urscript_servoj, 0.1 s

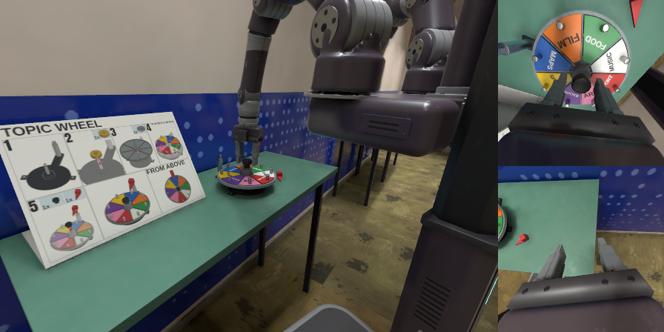R joints 33 25 49 85 89 33 34, 480 -315 186, 54 31 -79, 50 -87 0, 62. L joints -9 40 40 81 -2 20 131, 441 130 102, -1 1 -100, -87 -50 0, 51. Torso joints 788. Base. Camera -227 595 361, 77 -55 -32, -57 -82 3
servoj([0.5756, 0.4441, 0.8593, 1.4846, 1.5609, 0.5811, 0.5917]) # right
rq_move(87) # right
servoj([-0.1581, 0.6912, 0.6919, 1.4192, -0.0313, 0.3463, 2.2840]) # left
rq_move(116) # left
set_torso([0.788])
set_base([0.000, 0.000, 0.0000])

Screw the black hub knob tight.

servoj([-0.1592, 0.6899, 0.6914, 1.4201, -0.0319, 0.3482, 2.2857]) # left
rq_move(173) # left
